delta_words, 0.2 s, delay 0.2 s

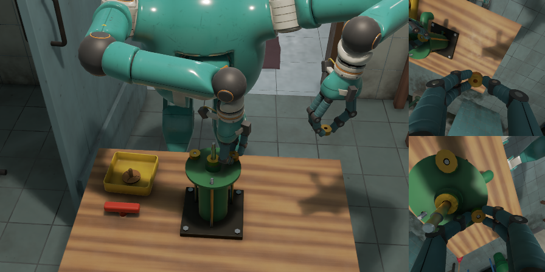R 64 849 866, 7 99 14, 47 -15 87, 16, tips 0 -16 145, 12 17 146, -12 17 146. L 271 748 850, -14 99 -4, 96 14 26, 15, tips 0 16 145, 12 -16 145, -12 -16 145. Base. Camera 1049, 0 67 74, 100 1 0

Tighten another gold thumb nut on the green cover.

R up 3 away 1 ccw 2 open 10t500495500i500505500m500505500 L right 0 close 15t500480491i500514495m500518492 B500500500
